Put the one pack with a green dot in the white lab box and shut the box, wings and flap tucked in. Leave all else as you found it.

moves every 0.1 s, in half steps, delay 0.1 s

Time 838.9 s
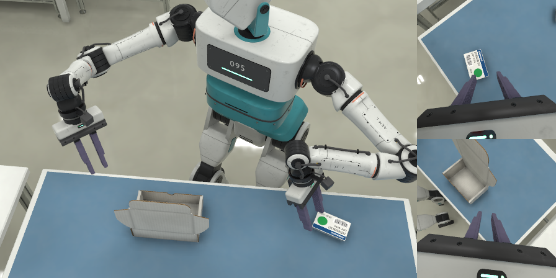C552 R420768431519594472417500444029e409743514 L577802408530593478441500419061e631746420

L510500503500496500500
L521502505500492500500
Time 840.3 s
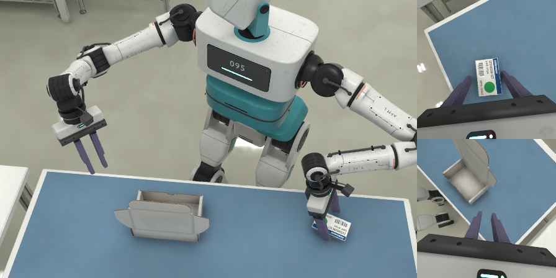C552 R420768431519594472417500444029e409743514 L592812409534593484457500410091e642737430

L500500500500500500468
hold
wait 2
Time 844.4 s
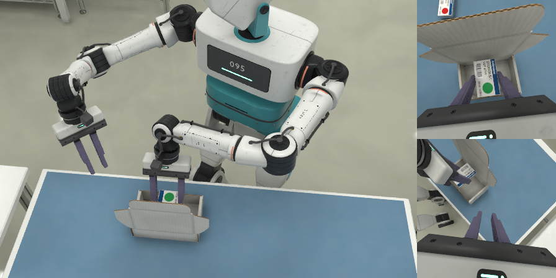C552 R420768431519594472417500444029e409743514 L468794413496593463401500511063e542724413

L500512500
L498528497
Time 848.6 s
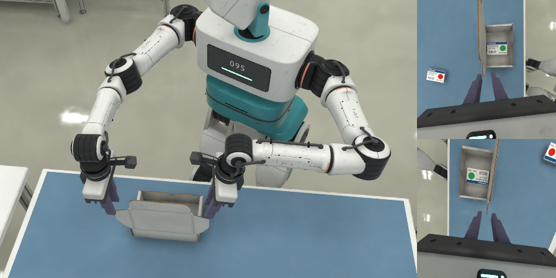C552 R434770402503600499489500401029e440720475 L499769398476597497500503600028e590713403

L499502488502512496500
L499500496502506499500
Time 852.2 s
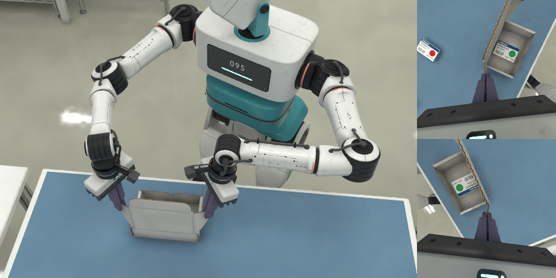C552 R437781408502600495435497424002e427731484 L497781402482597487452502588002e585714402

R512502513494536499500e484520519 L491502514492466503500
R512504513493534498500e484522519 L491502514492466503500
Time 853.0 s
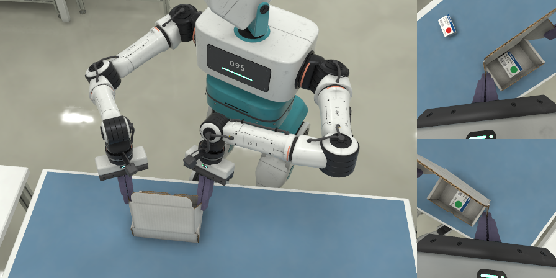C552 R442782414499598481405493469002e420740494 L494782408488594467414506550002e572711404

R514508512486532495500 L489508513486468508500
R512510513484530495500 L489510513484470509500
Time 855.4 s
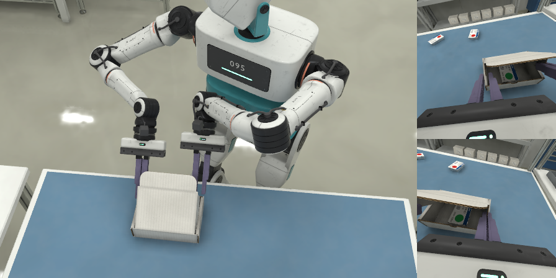C552 R447795423492563423400497508002e411763537 L491789425492569428401500512014e537709419

L475432548534500495500
L466432525535500497500
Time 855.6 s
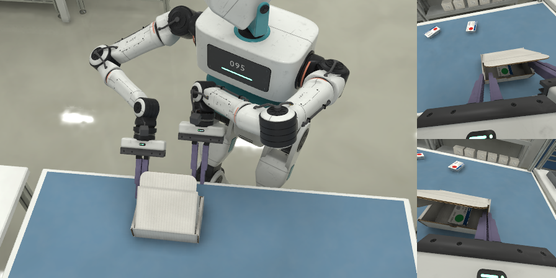C552 R447795423492563423400497508002e411763537 L490782431492578438401500512014e540704418

L462440498536500496500
L462458478534498495500
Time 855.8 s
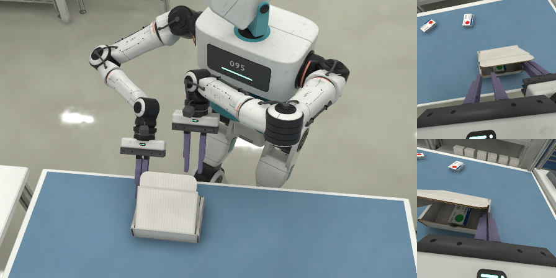C552 R447795423492563423400497508002e411763536 L486775434494586449401500512028e543702417

L467482472528500497500
L479510481517500500500
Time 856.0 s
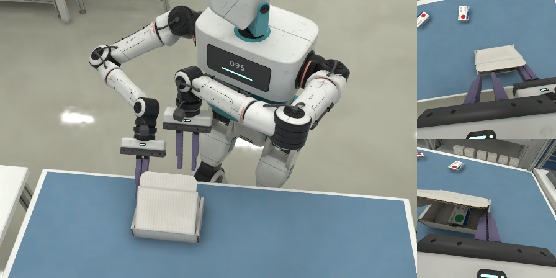C552 R447795423491563423400497509002e411763537 L482769432496592461401500511028e546702415

L491532494507500500500
L496542508503500500500
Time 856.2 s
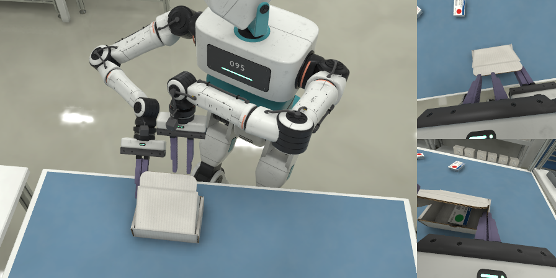C552 R447795423492563423400497508002e411763537 L479770430496595468401500511028e547704414

L499542513
L500538507
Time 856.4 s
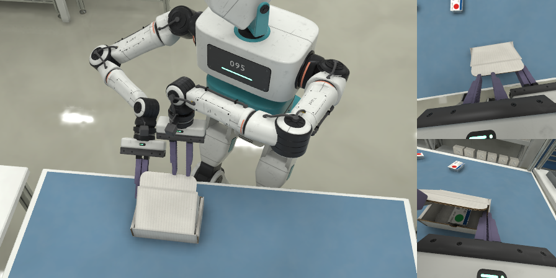C552 R447795423491563423400497509002e411763536 L479774431496595470401500512028e546707413

L500532500
L499506496
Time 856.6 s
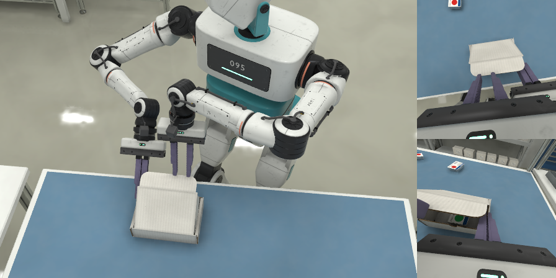C552 R446795423491563423400497509002e411763537 L479778433496595470401500512028e545709413

R503498500502498499512 L498484494
L499484496
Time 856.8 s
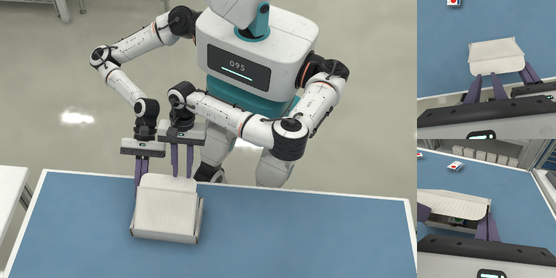C552 R446795422491563423400497509002e411763537 L479779432496595470401500512028e545709413

Le500492503
hold
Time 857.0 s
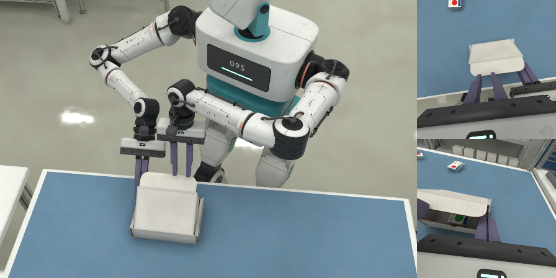C552 R447795422491563423400497509002e411763536 L479777432496595470401500512028e546708413

hold
hold
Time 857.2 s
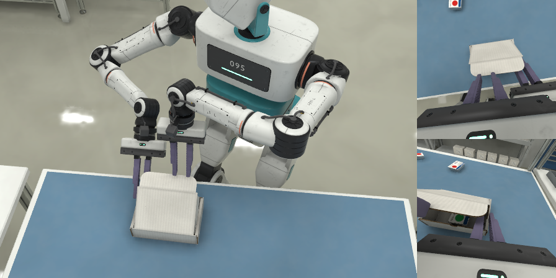C552 R447795423492563423400497508014e411763536 L479776432496595469401500511028e546707414

hold
hold
R501490514506504498500 L500502497
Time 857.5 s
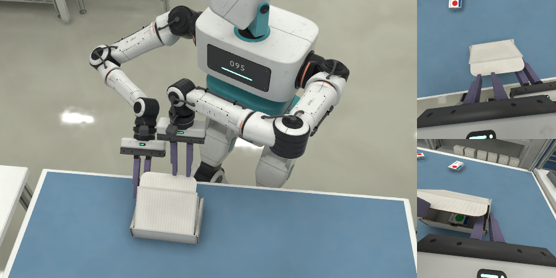C552 R447795423492563423400497508014e411763536 L479776432496595469401500511028e546707414

R501480529512504496500 L502502496500502500500
R492472536515502494500 L502502496
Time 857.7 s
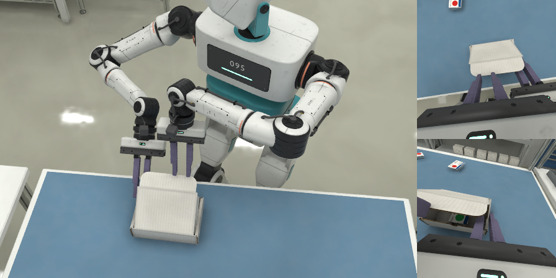C552 R447794424491565424400498509014e411762536 L479776432496595469401500512028e546707414

R480470537519496491500 L502502496500502500500
R465472520517484490500 L502506499
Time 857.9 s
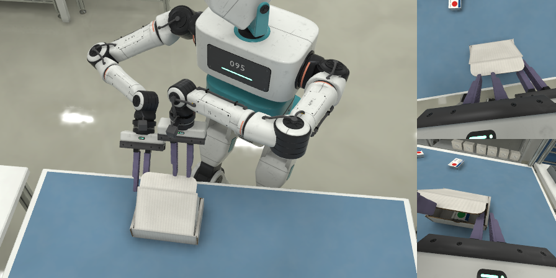C552 R446791428492569428401499510014e409759537 L479776431496595469401500512028e546707413

R458474496515474487500 L500510503
R468468469511470485500 L499514506
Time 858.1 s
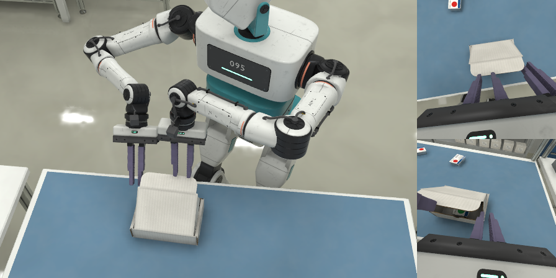C552 R443788431499574433400502505014e407754540 L479777431496595469401499513028e547708413

R483462453508470484500 L500516507
R495460446508468484500 L500516507
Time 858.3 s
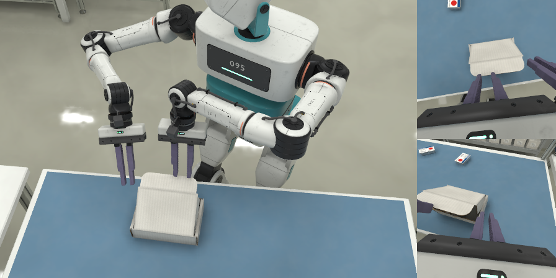C552 R439785428510577437401508494014e406750539 L479778432496595469401500513028e546708413

R503462446509468486540 L502516506
R521476450509468486540 L501512504
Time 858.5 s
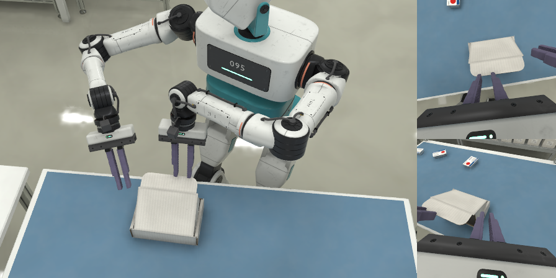C552 R438780422523578441403515482014e406749532 L479779433496595469401500513028e545709413

R541496455509468486540 L500510503
R563512457509470486540
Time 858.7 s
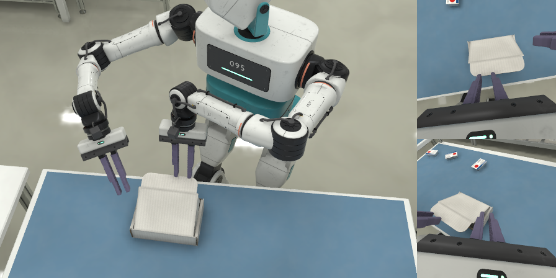C552 R440777416534578448407521471014e408748522 L480781434496595469401500513028e545710413

R576522459509470489540 L500502500
R580528461509470489540
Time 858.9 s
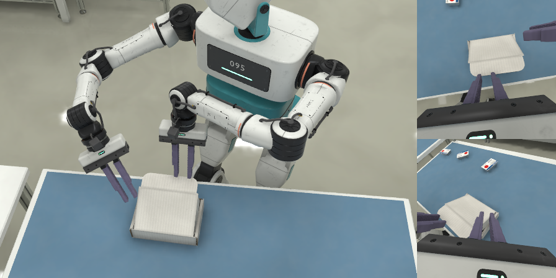C552 R446778411545577455412528461028e411749513 L480781434496595469401500513028e545710413

R582528463509470486540
R580528464509470486540
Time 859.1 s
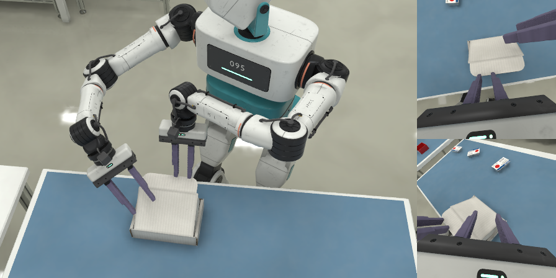C552 R455781407553577464419534452054e416749503 L480781434496595469401500513028e545710413

R576528469508470487540
R567532483507474490540
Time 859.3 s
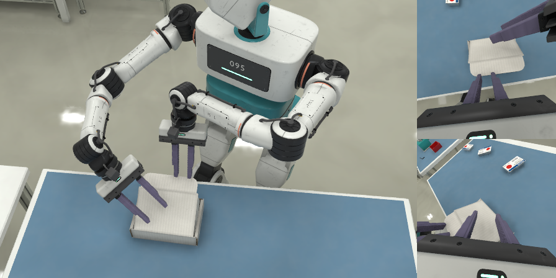C552 R464784403562574474428540444054e422750494 L480781434496595469401500513028e545710413

R555536497506480491530
R540534503504486492500 L500502500
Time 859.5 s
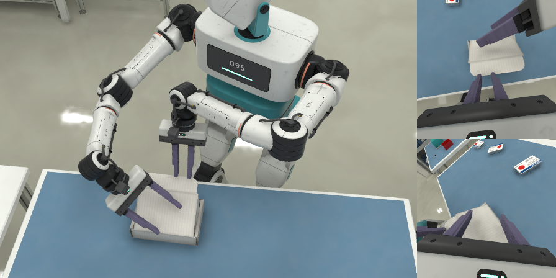C552 R472787401567572483436545438094e429749486 L480781434496595469401500513028e545710413

R526530506502492496500
R514522505502496499500
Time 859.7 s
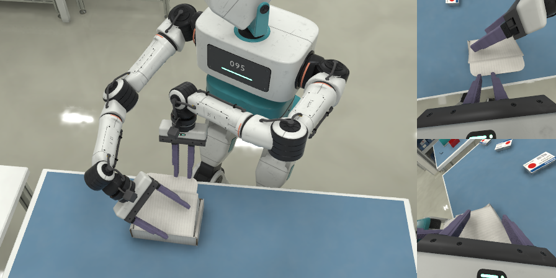C552 R477791401571570489442548435094e433750483 L480781434496595469401500513028e545710413

R505514504
hold
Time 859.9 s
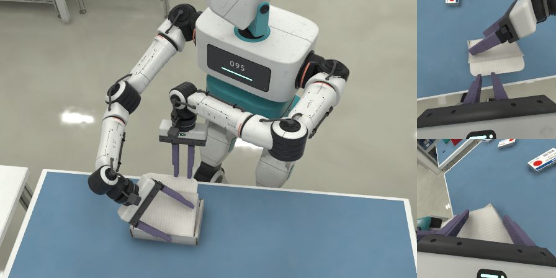C552 R479794402571569490443549434102e434752483 L480781434496595469401500513028e545710413

hold
hold
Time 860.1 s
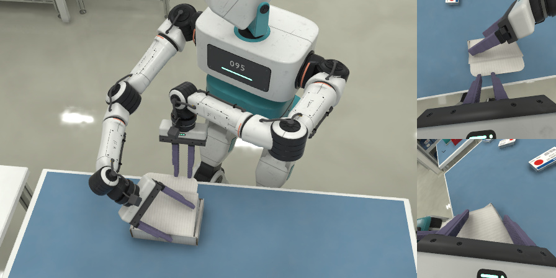C552 R479794402571569491443549434102e434752483 L480781434496595469401500513028e545710413

L497500500493500500500
L494500499484500502500
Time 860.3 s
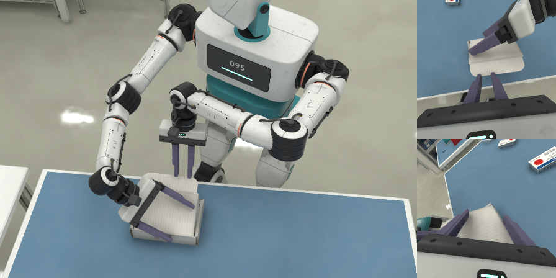C552 R479794402571569490443549434102e434752483 L480781434496595470401500513028e545710413

L491500501475502503500
L491500501471500504500
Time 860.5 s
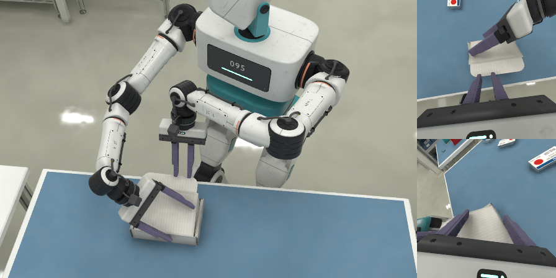C552 R479794402571569491443549434102e434752483 L479781434495593464401500513028e543709415

L494504502466500505500e457480539
L496512501466500505500
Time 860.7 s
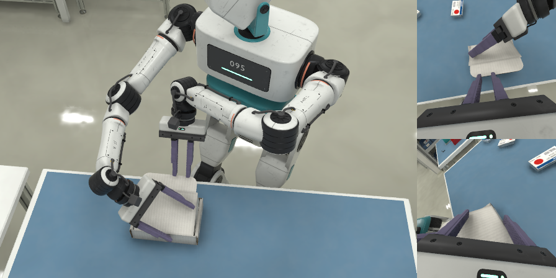C552 R479794402571570491443549434102e434752483 L478781434494588454401500513028e539707418

L498518497468500504500
L497524492471500504500
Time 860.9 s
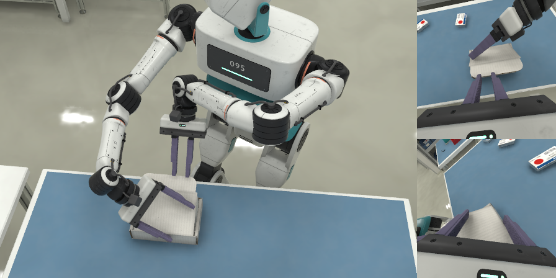C552 R479795402571570491443549434103e434752483 L478782434492581442401500513028e534706423

L497530490475500503500
L498532484482500503500
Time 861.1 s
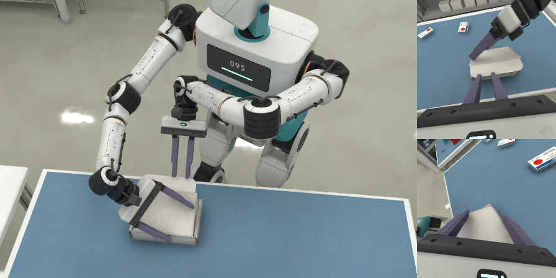C552 R479794402571570490443549434103e434752483 L478785434491574433401500513028e529707427

L498534477488500501500
L496532471
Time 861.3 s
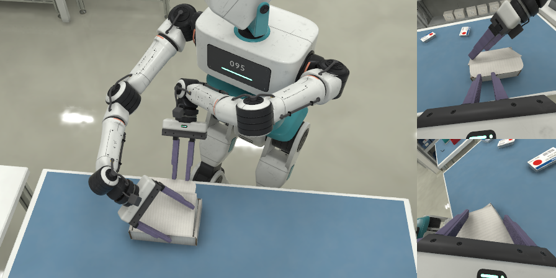C552 R479794401571570490443548434104e434752483 L477788434491569428401500513028e526709429

L495528466500502500500
L497522465503502500500
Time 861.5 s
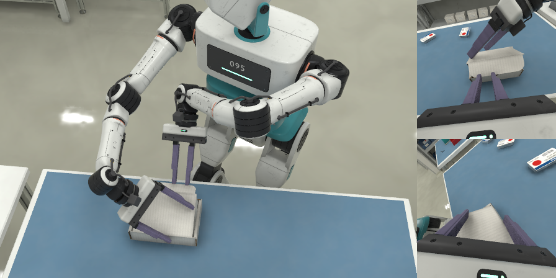C552 R479794401571570489443549434104e434752483 L477792432491567427401500513028e525711430

L498516470506500501500
L497508475507500500500
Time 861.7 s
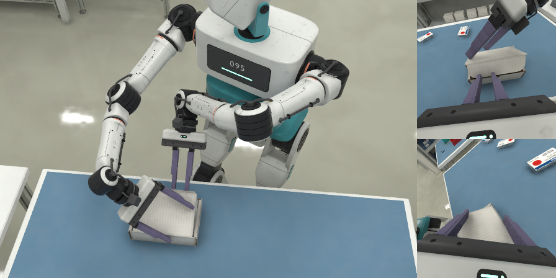C552 R479794401571570490443549434104e434752483 L477794429490568427401500513028e527712428

hold
L500502493
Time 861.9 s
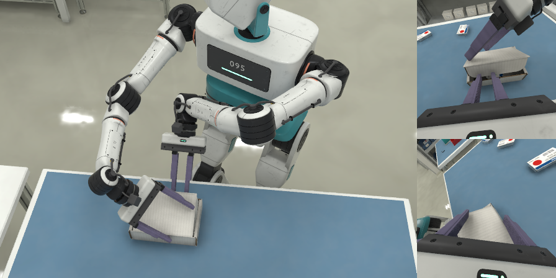C552 R479794401571570490443549434103e434752483 L476795426491570429401500513028e528712426

hold
hold
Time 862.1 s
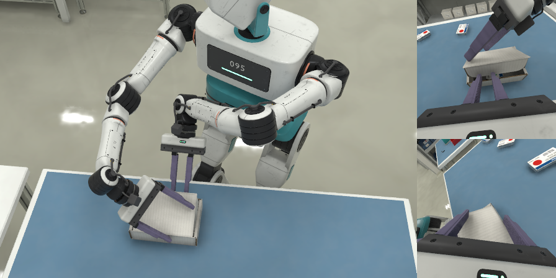C552 R479794401571570490443549434103e434752483 L476795426490570429401500513028e529712426

hold
R502506503 L500504497504500499500
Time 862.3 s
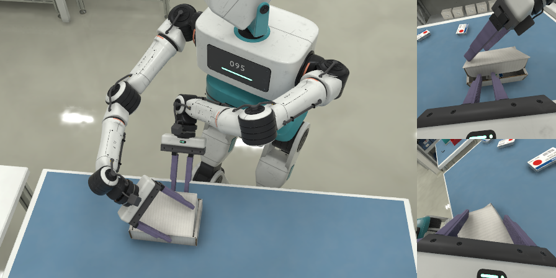C552 R479794402571570490443549434103e434752483 L476795426490570429401500513028e529712426

R502512503 L500508497507500500500
R502520503 L500512497509500499500
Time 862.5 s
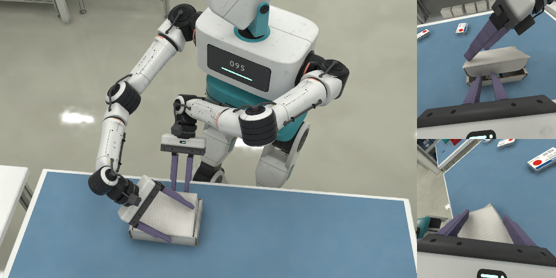C552 R479794401571569490443549434103e434752483 L476796426491572431401500513028e529712425

R501528504 L500514500510500497500
R501528504 L501514504512500499500
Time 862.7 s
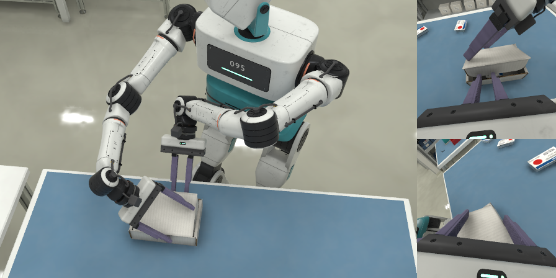C552 R479796401571569490443549434103e434753483 L476797426491574433401500513028e530713424

R501528504 L503512508513500498500e510500490
R501524504501500502500 L505502521518500497500e511492492
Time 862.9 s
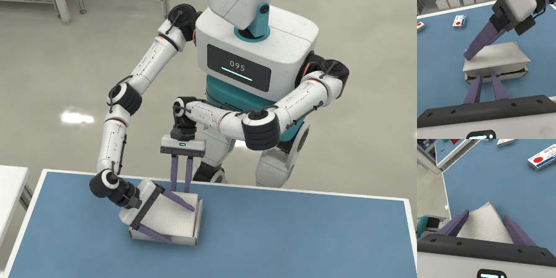C552 R479798401571569489443549434103e435753483 L477798427491577436401500513028e531714423

R500522503497500502500 L504486532523500498500e518492487
R499522498488500504500 L505468541528500497500
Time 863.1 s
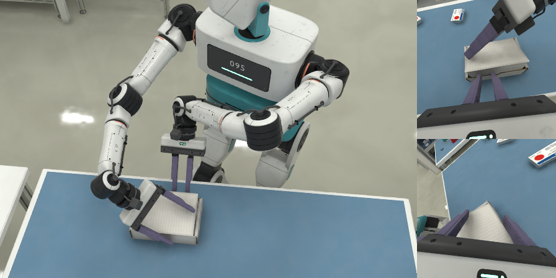C552 R479800402571569489443548434103e435754484 L477798430492581442401500513028e532713422

R499522498481500504500 L505456541532500496500
R499520498478500504500 L505460534528500497500
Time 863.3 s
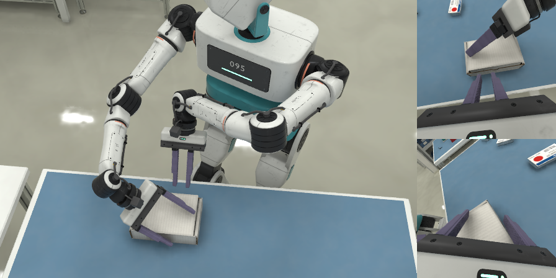C552 R479802402571569486443544431103e434756486 L478794435493587451401500513028e534712420

R499516498482500503500 L502472523520500497500
R499512498490500503500 L501486512510500497500
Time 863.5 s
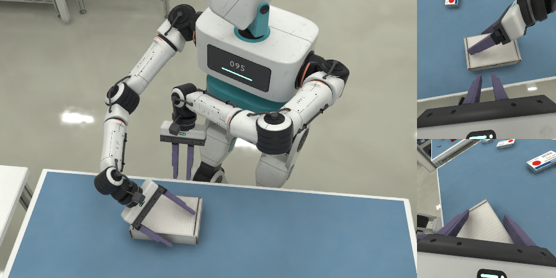C552 R479804401570569480442538428103e432759489 L478790438494591460401499513028e538710418

L500496503
hold
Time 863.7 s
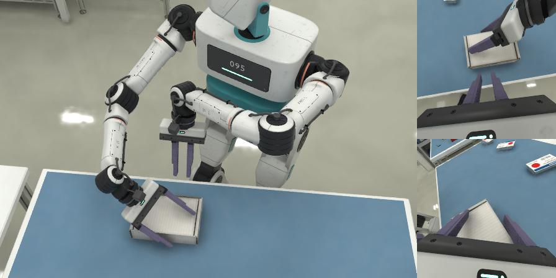C552 R479804401570568478442536427103e431761491 L478788439495593463401500513028e539710417

L500500500
R499504498 L500500500500500500540
R494496499 L503496500500500500540
R489484498 L506492498500500500540
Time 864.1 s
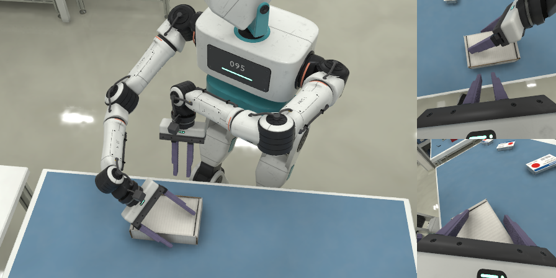C552 R479804401570568478442536427103e431761491 L478788439495593463401500513028e538710418

R483464497 L510484497500500500540
R476446498 L515476497500500500540
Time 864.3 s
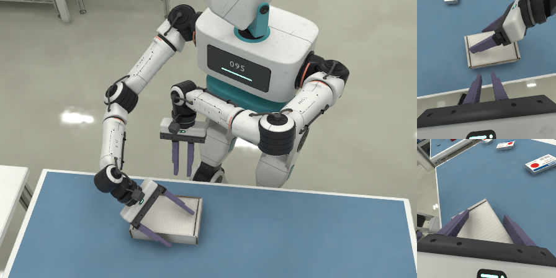C552 R478803401569569478442536427102e430760491 L479788439495593463401500513029e539710417

R466436508 L518472497500500500539
R457432516 L516472498
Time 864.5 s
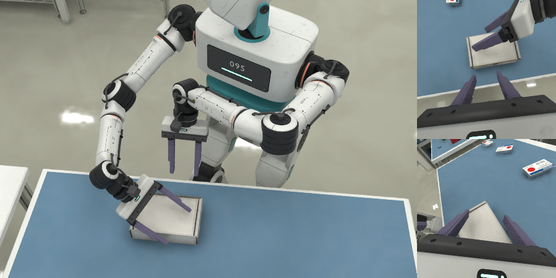C552 R475797401569569478442536427102e429757491 L481785439495593463401500513068e541708417

R453430527 L514476499
R455434530 L513480498
